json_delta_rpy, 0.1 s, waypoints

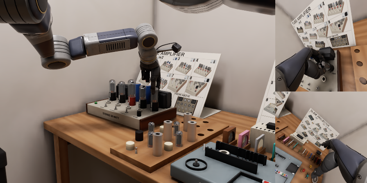R 482 -312 332, 0 0 -100, 100 0 0, 96, tips 15 -12 123, 21 106 124, 4 106 125, -13 107 122, -28 104 102. L 607 271 132, 0 0 -100, -85 -53 0, 19, tips 15 -29 124, 26 -64 126, 4 -62 124, -10 -43 56, -22 -42 51. Base. Camera -147 -355 342, 71 67 -22, 69 -73 0

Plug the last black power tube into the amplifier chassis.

{"right": {"position": {"x": -0.7, "y": -1.0, "z": -0.3}, "rotation": {"roll": 0.0, "pitch": -0.1, "yaw": 0.0}}, "left": {"position": {"x": 0.4, "y": 0.2, "z": 3.1}, "rotation": {"roll": -0.1, "pitch": 0.2, "yaw": -0.9}, "grip": 0.25, "thumb": {"thumb_x": 0.2, "thumb_y": 3.6, "thumb_z": -0.3}, "index": {"index_x": 0.3, "index_y": -3.2, "index_z": -0.2}, "middle": {"middle_x": -0.4, "middle_y": -3.3, "middle_z": 0.1}, "ring": {"ring_x": -0.1, "ring_y": -0.1, "ring_z": -0.4}, "little": {"little_x": 0.9, "little_y": 1.3, "little_z": 1.3}}, "base": {"forward": 0.2, "left": -0.4, "turn_left": 0.0}}
